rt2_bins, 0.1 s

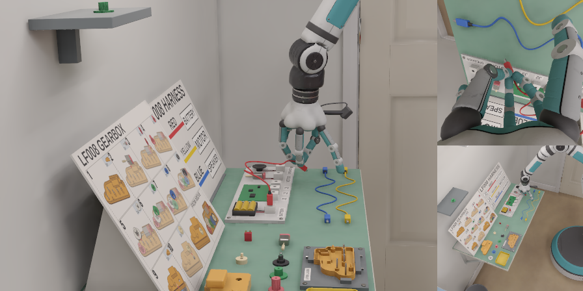R 613 -149 68, 3 -18 -98, 87 50 -6, 4, tips 0 -7 144, 96 -31 141, 8 7 146, -8 8 145, -97 -31 141. Camera 1033 1455 521, -14 -96 -24, -99 15 -4

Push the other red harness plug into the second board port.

0 131 131 129 135 113 114 255 128 128 128 128 128 128 128 128 128 128 128 128 128 128 128
